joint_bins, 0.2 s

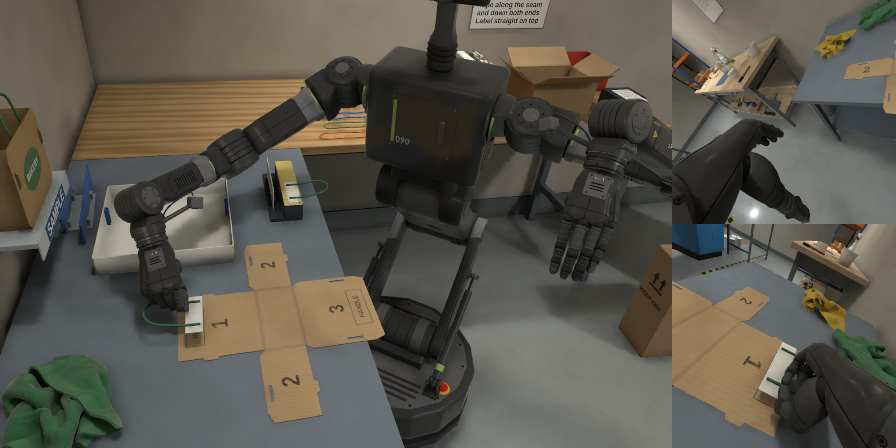R joints 64 32 -36 52 80 -77 -35, 626 -265 33, -16 19 -97, 75 66 0, 0, tips 17 39 106, 19 54 107, 7 45 63, -10 43 56, -22 42 51. L joints 54 84 -15 127 84 -91 39, 379 360 264, 0 0 -100, -100 0 0, 96, tips 15 12 123, 21 -106 124, 4 -106 125, -13 -107 122, -28 -104 102. Torso joints 241. Base. Camera 1197 326 799, -74 -35 -58, -46 89 5

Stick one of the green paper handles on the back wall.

126 125 128 121 127 131 121 0 128 128 128 128 128 128 128 128 128 128 128 128 128 128 128 128 128 128 128 128 128 128 255 128 128 128 128 128 128 128 128 128 128 128 128 128 128 128 128 128 128 128
